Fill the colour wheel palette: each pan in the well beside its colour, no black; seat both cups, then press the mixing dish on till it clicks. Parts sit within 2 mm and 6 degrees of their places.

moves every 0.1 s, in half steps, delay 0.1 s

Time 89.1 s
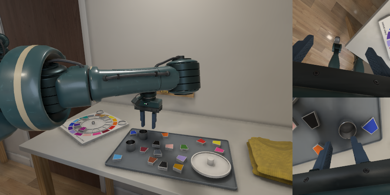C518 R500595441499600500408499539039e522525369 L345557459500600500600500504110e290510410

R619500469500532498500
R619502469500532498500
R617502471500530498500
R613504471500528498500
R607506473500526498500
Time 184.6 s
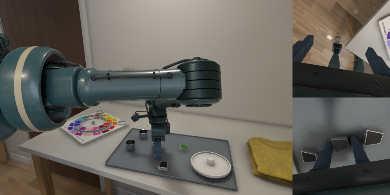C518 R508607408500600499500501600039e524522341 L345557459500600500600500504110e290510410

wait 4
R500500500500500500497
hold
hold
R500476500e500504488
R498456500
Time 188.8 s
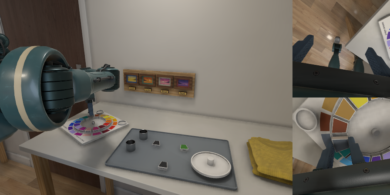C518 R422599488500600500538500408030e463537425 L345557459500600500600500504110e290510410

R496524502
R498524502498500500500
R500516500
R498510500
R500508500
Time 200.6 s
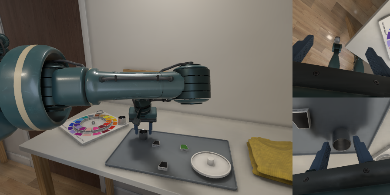C518 R495602439500595530400499503048e524526357 L345557459500600500600500504110e290510410

R500506500
hold
hold
R500498500500500500486
hold
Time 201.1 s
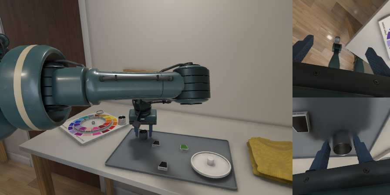C518 R495604439500595530400499503048e524527357 L345557459500600500600500504110e290510410

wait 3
R500500500500500500497
hold
hold
R500476500500500500492
R498452502
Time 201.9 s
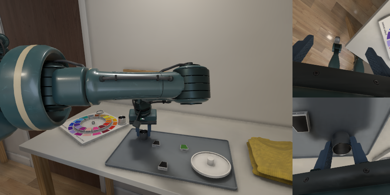C518 R495603439500595530400499503036e524526357 L345557459500600500600500504110e290510410

R490444508
R482452518500498498500
R463464543
R443476561500496500500
R432488576500496500500
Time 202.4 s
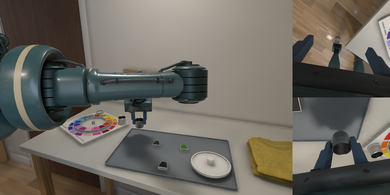C518 R488591445501595530400500502036e524526361 L345557459500600500600500504110e290510410

R424496584502496500500e468514605
R420500586502494500500e459508607
R420498588502494500500
R420500586500496500500
R422500586502496500500
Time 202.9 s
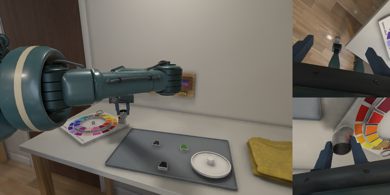C518 R467590468499595530400500497036e514530388 L345557459500600500600500504110e290510410

R420498586502494500500
R420498588502494500500
R422498588502496500500
R422500588502496500500
R424502584502494498500
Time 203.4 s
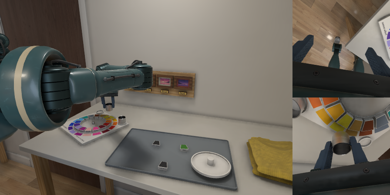C518 R445590492497595530400499493036e493533412 L345557459500600500600500504110e290510410

R430506580
R445512563502496500500
R461520545
R483526524
R496528508
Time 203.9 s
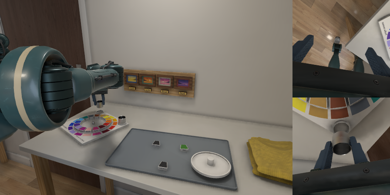C518 R429594508496595529401499489036e467535424 L345557459500600500600500504110e290510410

R502518502502500500500
hold
hold
R500508496
R498514494498500500500
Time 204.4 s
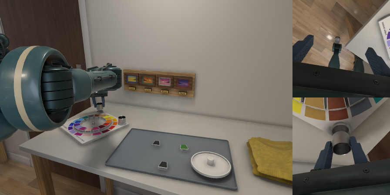C518 R429597509496595530401500489036e465536425 L345557459500600500600500504110e290510410

R498514496
R500510498
R500508500
R500510500
R500512500
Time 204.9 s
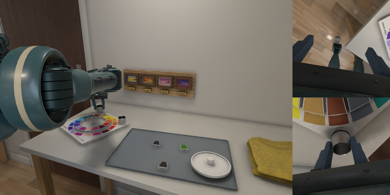C518 R429600508496595530401500489036e464538424 L345557459500600500600500504110e290510410

R500512500
hold
hold
R500506500
R500502500
hold
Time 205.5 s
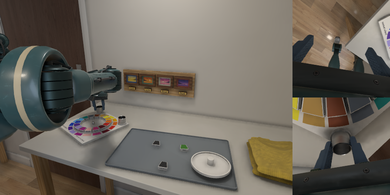C518 R429601508496595530401500489036e464539424 L345557459500600500600500504110e290510410

R498502498
R500502498
hold
R502500500
R502498502
hold
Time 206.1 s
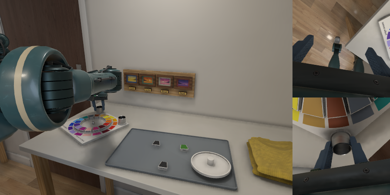C518 R429601507496595530401500489036e464539424 L345557459500600500600500504110e290510410

R498500502
R498502500
R500506500
hold
hold
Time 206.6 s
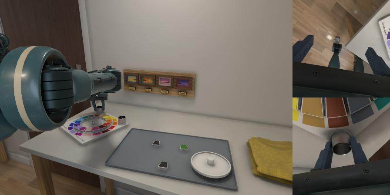C518 R429602508496595530401500489036e464539424 L345557459500600500600500504110e290510410

hold
R500504500500500500512
hold
hold
R500498500
